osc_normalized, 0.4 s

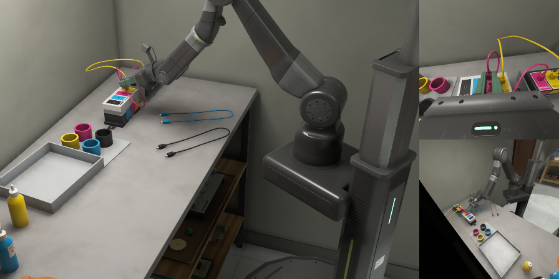R 725 245 971, 80 39 -45, 44 -90 0, 11. Base. Camera -735 1158 1810, 63 -57 -53, -67 -75 1

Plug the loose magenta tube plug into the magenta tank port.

[0.011, 0.024, -0.006, 0.000, 0.000, 0.000, 1.00, 0.000, 0.000, 0.000]
